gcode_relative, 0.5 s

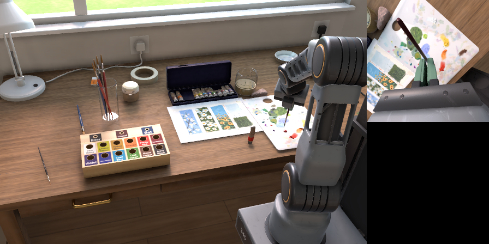R -101 -377 109, -33 -37 -87, -75 66 1, 4. Base. Camera 525 496 794, -23 -76 -61, -96 27 3

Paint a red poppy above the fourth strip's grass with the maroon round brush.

G91 G1 X4.0 Y10.5 Z-2.4 A-5.1 B4.3 C-0.3 S0.1
